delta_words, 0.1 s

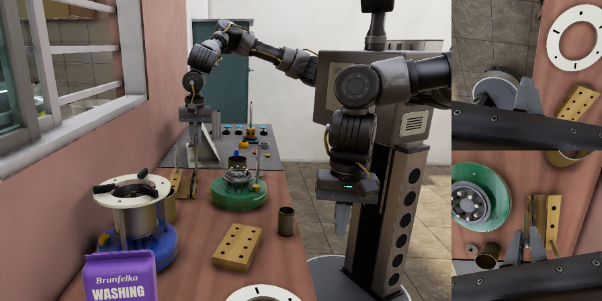R -107 327 1104, 0 100 0, -98 0 -21, 12. L 235 361 578, 0 100 0, -98 0 19, 0. Base. Camera 542, 0 31 95, 100 0 0

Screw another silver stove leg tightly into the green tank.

R right 42 up 14 near 30 ccw 22 close 2 L right 0 B500500500
